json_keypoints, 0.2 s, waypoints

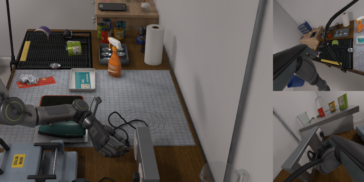R 515 -685 850, 59 -61 -52, -72 -69 0, 28, tips 17 33 147, 25 78 149, 5 79 149, -15 73 145, -33 75 130. L 689 495 1235, 0 0 -100, -100 0 0, 114, tips 18 13 147, 25 -124 148, 5 -124 149, -15 -125 145, -33 -123 122. Camera -563 -1575 1892, 69 54 -49, 64 -77 5
{"right": {"points": [443.6, -611.3, 912.2, 532.3, -668.4, 850.1, 497.6, -701.7, 849.9], "thumb": [17.1, 32.8, 147.4], "index": [24.9, 78.2, 149.3], "middle": [4.9, 79.2, 149.5], "ring": [-14.6, 72.9, 144.8], "little": [-33.0, 75.3, 129.9]}, "left": {"points": [689.1, 495.3, 1355.1, 621.7, 495.4, 1235.3, 755.9, 495.3, 1235.0], "thumb": [17.9, 12.6, 147.0], "index": [25.1, -124.1, 148.4], "middle": [4.8, -124.5, 149.1], "ring": [-14.9, -125.3, 144.6], "little": [-33.4, -122.9, 122.4]}}

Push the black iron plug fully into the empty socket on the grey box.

{"right": {"points": [447.9, -615.4, 912.4, 531.3, -677.7, 850.4, 507.2, -700.7, 850.2], "thumb": [21.1, 62.8, 137.1], "index": [24.1, 60.3, 143.3], "middle": [5.3, 68.1, 145.5], "ring": [-14.7, 73.5, 144.8], "little": [-32.9, 75.3, 129.9]}, "left": {"points": [688.5, 495.6, 1355.2, 621.3, 495.6, 1235.3, 755.5, 495.6, 1235.1]}}
